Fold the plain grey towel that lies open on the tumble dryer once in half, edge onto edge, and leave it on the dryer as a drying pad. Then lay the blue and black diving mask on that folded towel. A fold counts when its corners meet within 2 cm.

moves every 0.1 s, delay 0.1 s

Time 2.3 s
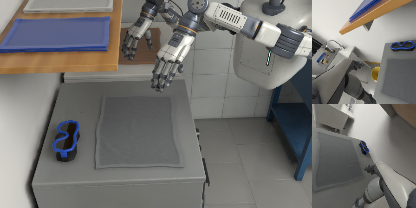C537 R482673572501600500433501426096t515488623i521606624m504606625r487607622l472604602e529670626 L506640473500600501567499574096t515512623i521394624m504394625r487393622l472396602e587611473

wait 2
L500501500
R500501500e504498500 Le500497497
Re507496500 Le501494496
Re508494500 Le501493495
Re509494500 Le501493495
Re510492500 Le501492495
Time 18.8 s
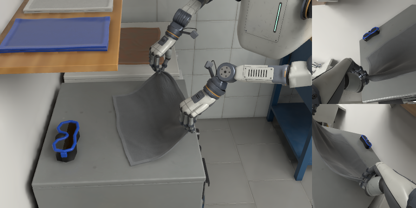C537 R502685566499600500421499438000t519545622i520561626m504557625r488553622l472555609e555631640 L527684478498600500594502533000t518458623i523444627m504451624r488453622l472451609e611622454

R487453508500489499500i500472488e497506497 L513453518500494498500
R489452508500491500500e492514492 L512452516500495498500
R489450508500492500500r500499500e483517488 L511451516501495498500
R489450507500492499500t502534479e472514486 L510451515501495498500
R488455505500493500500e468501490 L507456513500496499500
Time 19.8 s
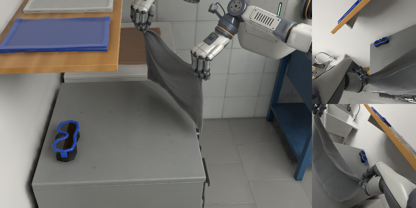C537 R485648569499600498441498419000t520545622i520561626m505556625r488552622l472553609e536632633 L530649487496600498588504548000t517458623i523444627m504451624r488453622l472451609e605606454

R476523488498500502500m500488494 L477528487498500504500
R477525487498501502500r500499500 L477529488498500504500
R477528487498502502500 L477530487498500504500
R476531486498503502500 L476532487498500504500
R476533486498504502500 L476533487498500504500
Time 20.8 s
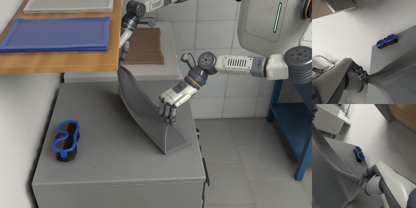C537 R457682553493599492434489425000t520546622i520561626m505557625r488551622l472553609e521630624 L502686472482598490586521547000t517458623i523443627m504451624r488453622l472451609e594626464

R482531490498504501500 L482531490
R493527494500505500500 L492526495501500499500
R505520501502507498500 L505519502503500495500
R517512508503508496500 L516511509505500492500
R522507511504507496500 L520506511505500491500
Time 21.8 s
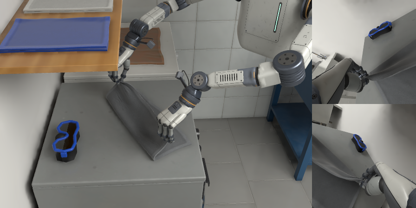C537 R462696556497600498422497437000t519545622i520561626m505557625r488551622l472553609e524636623 L507699474496600497588505548000t517458623i523444627m504451624r488453622l472451609e592629467

hold
hold
hold
R501500500
hold
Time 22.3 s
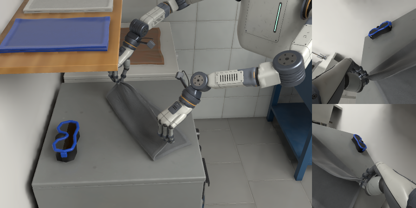C537 R462696556497600498422497437000t519545622i520561626m505557625r488551622l472553609e524636623 L507699474496600497588505548000t517458623i523444627m504451624r488453622l472451609e592630467

hold
hold
R505506508501499499500 L506504507501499499500
R510511516501498498500 L512508514502497498500
R513513519501498498500 L516511516502497497500
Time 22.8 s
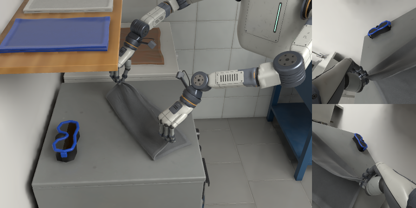C537 R464699559499600499423498436000t519545622i520561626m505557625r488551622l472553609e526635625 L509701477497600499587503550000t517458623i523444627m504451624r488453622l472451609e593631467

R513515519501497499500 L516512516501497497500
R513518517501498499500 L516514516501498498500
R512519515 L515515515
R509518511 L511515510500500499500
R507517507 L508514506
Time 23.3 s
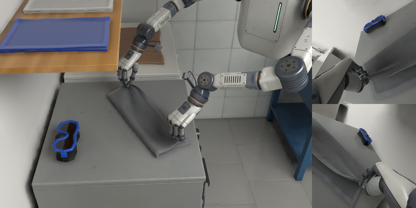C537 R471708568500600500425500434000t519545622i520561626m505556625r488551622l472553609e532635629 L518709485500600500585500552000t517458623i523444627m504451624r488453622l472451609e596635468

R504517504 L505513504
R503515502 L503511502
R501507501 L501506501
hold
R500500500
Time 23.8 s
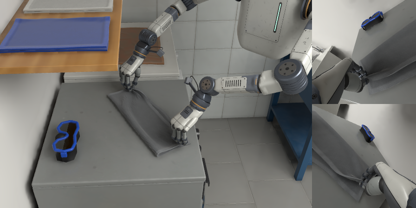C537 R472713569500600500425500434000t519545622i520561626m505556625r488551622l472553609e533638628 L519713486500600500585500552000t517458623i523444627m504451624r488453622l472451609e596638470

hold
Rt502534479m500488494r500501500 Lt504462477i496530485
Rt500521488i500481492m500495496r499506500l499506501 Lt502474486i497520491m500502497r499493501l498494501
Rt497495499i500499497m500508499r500511500l499512501 Lt499501499i498499498m500487501r499484501l498482501
Rt496476503i500511499m500517500r500522501l500520500 Lt498521501i499484499m500477501r500475500l500474500
Rt495472503i499514499m500517500r501517500l501517499 Lt498525502i499481499r500481500l501480499
Rt496475502i500514500r500512499 Lt498527501i499482498m501481500r501491499
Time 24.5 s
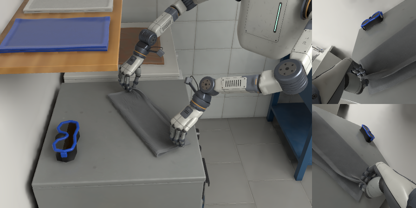C537 R472713569500600500425500434027t516528624i521569625m504571625r488570623l472571610e533638628 L519713486500600500585500552026t516472624i521431626m504432625r487431622l471428610e596638470

Rt499490500i500506500m500504500r500505499l501506499 Lt499511500i500493499m500493500r501494499l501495499
Rt500498500i500501500 Lt500502500i500500499
R501499500t500497500i500503500m500504500r500506500l500506500 L500499500t500502500i500498500m500496500r500492500l501493500
R503492502t500497500i500504500r500506500 L503492502i500497500m500496500r500494500e505500496
R506485505t500495500i500505500m500505500r500506500l500506500 L507485503t500505500i500495500m500495500r500494500l500494500
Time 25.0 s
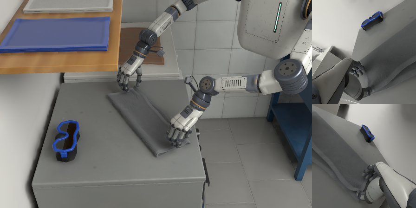C537 R473712569500600500425500434047t515516624i521578625m504578625r487578621l472580609e534637629 L519712487500600500586500552048t515485624i521422625m504422625r488422622l472419609e597638469

R506480507t500495500i500504500m500505500r500505500l500504500 L509481502t500504500i500495500m500496500r500495500l500496500
R504479509l500504500 L510479499
R501479512i500502500m500502500 L511478495i500498500
R500480513e508489509 L511480494
R500487508e507496505 L507487496
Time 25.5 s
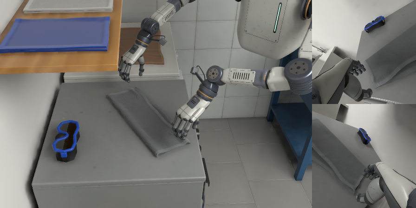C537 R474701575500600500425500434056t514511624i521582625m504582625r487583621l472585609e538630635 L525700486500600500585500552056t515488624i521418625m504418625r488417622l472415609e602632462

hold
hold
hold
hold
R490499487497502500500t501495500i500506500m500506500r500506500l500504500 L503499496
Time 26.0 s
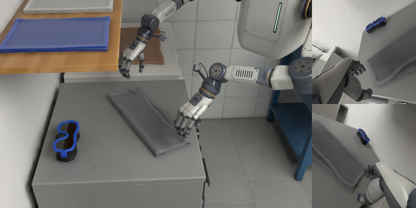C537 R475700575500600500425500434056t514511624i521582625m504582625r487583621l472585609e538630635 L526699485500600500585500552056t515488624i521418625m504418625r488417622l472415609e602632462

R480497472493505500500t501483500i500518500m500518500r500515500l501512497 L507497492
R474496463491507501500t501477499i500523499m500523500r500523500l500516494 L509496488
R472496459490508501500l500513494 L509496488
R470495457490509500500l499508496 L510495487
R469495457490509500500l499506497 L510495487
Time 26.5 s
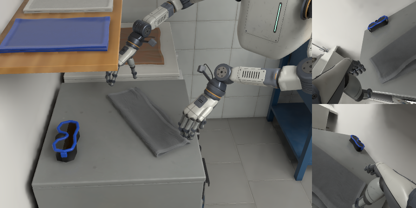C537 R460698555499599484417490445096t515488623i521606624m504606625r487606622l473600604e527639623 L530697479500600500585500552056t515488624i521418625m504418625r488417622l472415609e608629458

R470496457489509501500 L510495487
R471496457489509501500 L510495487
R471496456489508501500 L510495488
R472496457489508501500 L510495488
R476497463491507500500 L509496489
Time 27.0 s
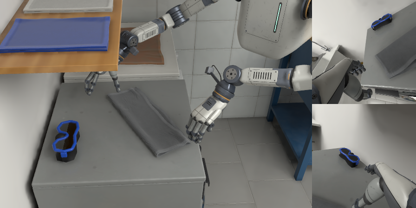C537 R444695531494594465410480462096t516487623i521606624m504606625r487606622l472604602e519650601 L536694472500600500585500552056t515488624i521418625m504418625r488417622l472415609e615626454

R481498470493506500500 L507497491
R490499483 L504498495
R497500494
hold
hold
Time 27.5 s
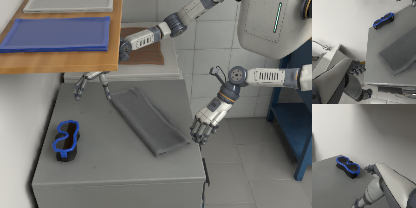C537 R439695522492591460408478468096t516487623i521606624m504606625r487606622l472604602e517652591 L538693470500600500585500552056t515488624i521418625m504418625r488417622l472415609e618625453

hold
hold
R500501501
hold
R500500501
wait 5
Re501504501 Le501503499
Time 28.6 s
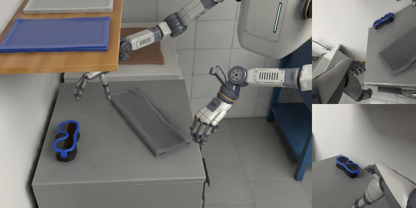C537 R439695523492591460408478468096t516487623i521606624m504606625r487606622l472604602e517652592 L538693470500600500585500552056t515488624i521418625m504418625r488417622l472415609e618625453

Re500507502 Le501504499
R500499500499500500500e499508502 L500499500e501504498
Re499509503 Le501505498
Re498510503 Le501506498
Re498511503 Le501507498
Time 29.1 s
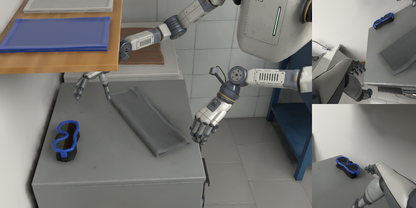C537 R439695523492591459408478469096t516487623i521606624m504606625r487606622l472604602e517657593 L538693470500600500585500552056t515488624i521418625m504418625r488417622l472415609e618628452

Re497512503 Le501507497
Re497513503 Le501507497
Re496514503 Le501509497
Re496514503 L500499500e501509497
Re496515503 Le501510498
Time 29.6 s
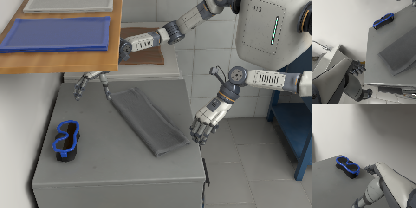C537 R438695523492591459408478469096t516487623i521606624m504606625r487606622l472604602e515664594 L538693470500600500586500552056t515488624i521418625m504418625r488417622l472415609e619632451

R500499500e495515503 Le501510498
Re495515502 Le501510498
Re495515502 Le501510498
R500500501e495514501 Le501510499
Re495513501 Le501509499
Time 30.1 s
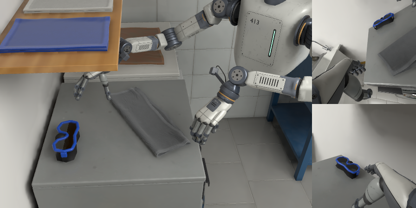C537 R438695522492591459408477469096t516487623i521606624m504606625r487606622l472604602e512672595 L538693470500600500586500552056t515488624i521418625m504418625r488417622l472415609e619638450

Re495513500 Le501509499
Re495513500 Le501509499
Re495514499 Le501510499
Re495513499 Le500510500
R500500500e495512499 Le500510500
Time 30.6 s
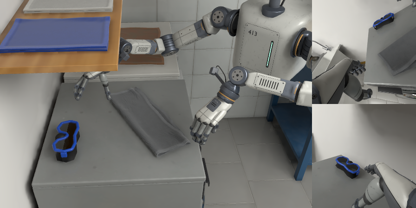C537 R438695523492591459408478469096t516487623i521606624m504606625r487606622l472604602e510679595 L538693470500600500586500552056t515488624i521418625m504418625r488417622l472415609e619643450

Re495512499 Le500509500
Re495511499 L500501500e500508500
Re496509499 Le500507500
Re497507499 Le500506500
hold
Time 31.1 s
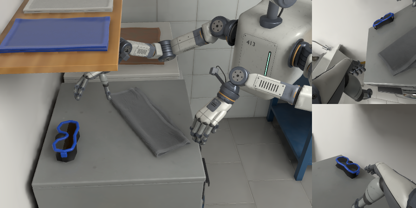C537 R438695522492591459408478468096t516487623i521606624m504606625r487606622l472604602e507685595 L538693470500600500586500552056t515488624i521418625m504418625r488417622l472415609e619648450

Re499504499 Le500503500
R500501500
hold
hold
hold
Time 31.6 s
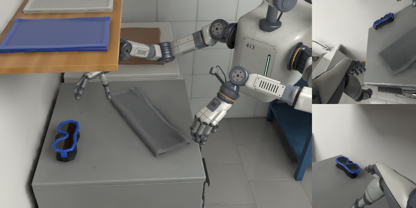C537 R438695522492591459408478468096t516487623i521606624m504606625r487606622l472604602e507686594 L538693470500600500586500552056t515488624i521418625m504418625r488417622l472415609e619648450

R499501498500501500500
R493501489498503500500
R486501479495505500500
R480501470492506500500
R477501466491507501500
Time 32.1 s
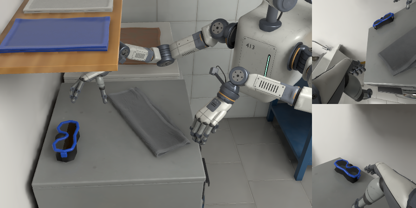C537 R433695514489588453406476476096t516487623i521606624m504606625r487606622l472604602e506686585 L538693470500600500586500552056t515488624i521418625m504418625r488417622l472415609e619648450

R477502465491508501500
R477502465490509501500
R478502468491507501500
R480503471493505500500
R483504475495504500500
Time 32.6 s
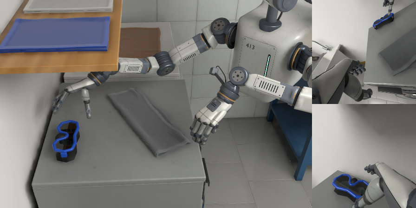C537 R421696496483580442404473492096t516487623i521606624m504606625r487606622l472604602e504683565 L538693470500600500586500552056t515488624i521418625m504418625r488417622l472415609e619648450

R486504480497503501500
R492502489499502501500
hold
hold
hold
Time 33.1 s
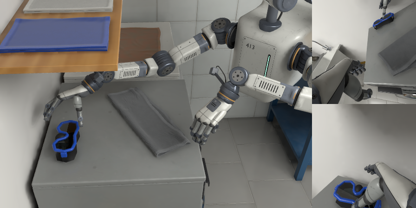C537 R417697490480578441404472496096t516487623i521606624m504606625r487606622l472604602e504678558 L538693470500600500586500552056t515488624i521418625m504418625r488417622l472415609e619648450

R501512498
R502524496
R502529496
R500526498
R500522500
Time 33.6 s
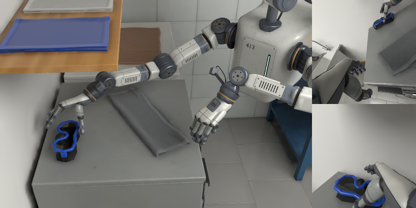C537 R417708489480578441404472496096t516487623i521606624m504606625r487606622l472604602e506681557 L538693470500600500586500552056t515488624i521418625m504418625r488417622l472415609e619648450

R500519500
R500512500
hold
hold
Rt499511501i500495501m500494500r500494500l501496502
Rt499517501i500488501m500488500r500488500l501491505
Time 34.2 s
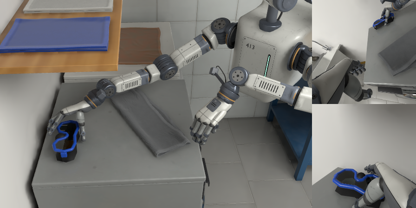C537 R417713489480578441404472496095t515493624i521603625m504603625r487603622l472602603e507681556 L538693470500600500586500552056t515488624i521418625m504418625r488417622l472415609e619648450

Rt499516501i500487501m500488500r500488500
Rt500513500i500488500m500488500r500488500l500494503
Rt500503500i501500500m500497500r500494500l500502499
Rt500512501i500496501l500501499
Rt500523499i500491501m500499500l500499500
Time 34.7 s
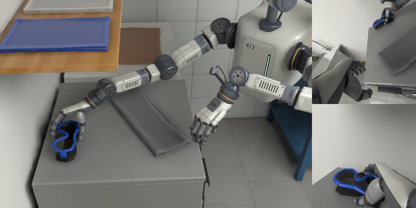C537 R417713489480578441404472496077t516502624i521595625m504592625r488590622l472597606e507681556 L538693470500600500586500552056t515488624i521418625m504418625r488417622l472415609e619648450

Rt500530498i499486501m500496500l500498501
Ri500486501l500498501
Rt499529497i500484501m500494500r500498500l501498501
Ri500483501l501499501
hold
Rt499529497r500496500
hold
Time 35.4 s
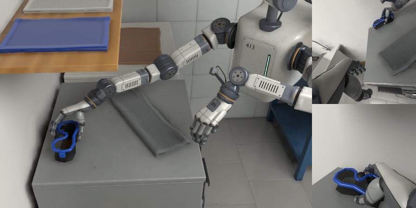C537 R417713489480578441404472496074t516504625i521594625m504591625r487589622l472595607e506681556 L538693470500600500586500552056t515488624i521418625m504418625r488417622l472415609e619648450

hold
Rt498529497l501498501
R500500499
R500500499500499500500
Rt497529497l501500500
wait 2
R500492500
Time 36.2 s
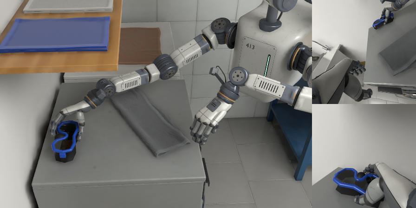C537 R417713489481578441404473495074t516504625i521594625m504591625r487589622l473595607e506681556 L538693470500600500586500552056t515488624i521418625m504418625r488417622l472415609e619648450

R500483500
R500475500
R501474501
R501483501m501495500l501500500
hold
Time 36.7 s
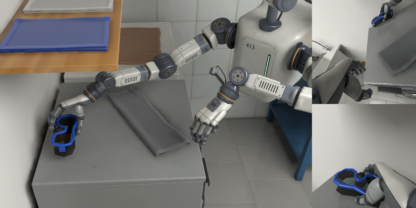C537 R418703489481578441404472495073t514504625i521593626m504591625r487589622l473596607e505680557 L538693470501600500586500552056t515488624i521418625m504418625r488417622l472415609e619648450

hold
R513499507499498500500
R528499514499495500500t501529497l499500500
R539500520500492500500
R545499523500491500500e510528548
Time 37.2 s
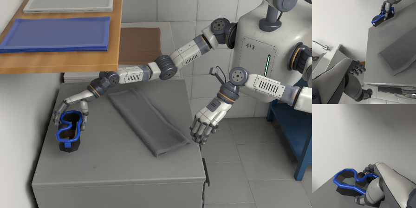C537 R425702493483578439404472491072t514505625i521592626m504591625r487590621l473597606e508690569 L538693470501600500586500552056t515488624i521418625m504418625r488417622l472415609e619648450

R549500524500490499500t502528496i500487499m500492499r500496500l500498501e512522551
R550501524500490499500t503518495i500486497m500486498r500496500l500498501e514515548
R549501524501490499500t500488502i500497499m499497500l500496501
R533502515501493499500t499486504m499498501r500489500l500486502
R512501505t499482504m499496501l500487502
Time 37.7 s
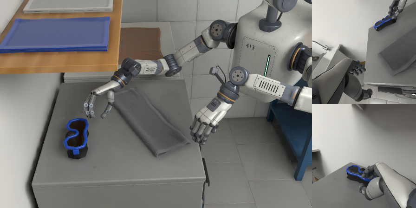C537 R452701505494578438408472474035t515527623i521573625m504581625r487582622l473589609e515698592 L538693470500600500586500552056t515488624i521418625m504418625r488417622l472415609e619649450

R501501501
Rl500496500
R500500500500500500500t500497500i500502500m501500500r500501500
R494496495501502500500t500486500i500514500m500513500r500513500l500510499
R485490489504504499500t500474500i500525500m500523500r500521501l500518496
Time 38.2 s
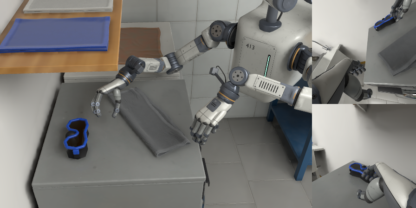C537 R452701505494578438407472474042t515519624i521575625m504575625r487576622l472578610e514698591 L538693470500600500586500552056t515488624i521418625m504418625r488417622l472415609e619649450

R479488485506506499500t500472499i500528499m500526501r500524501l500521494
R477489483506507499500t500480498m500520499r500517499l500514494
R475492483505507499500m500511499r500511499
R474495482506507500500r500507499l500504498
R474498482506507500500r500504500l500501500
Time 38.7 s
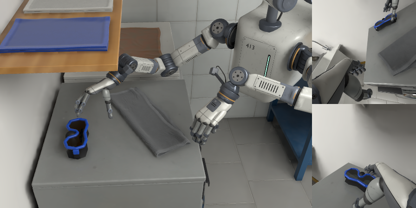C537 R439697497489584447404477482096t515489623i521606624m504605625r487604622l472602603e507689573 L538693470500600500586500552056t515488624i521418625m504418625r488417622l472415609e619649450

R475500482505507500500
R475501483505506500500l500501499
R477501484505505500500
R485500489503504500500
R494500496501502500500
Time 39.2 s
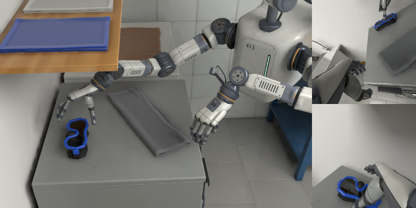C537 R426697489485589457403479490096t515488623i521606624m504606625r487607622l473602604e505677556 L538693470500600500586500552056t515488624i521418625m504418625r488417622l472415609e619649450

R499501499
hold
hold
hold
hold
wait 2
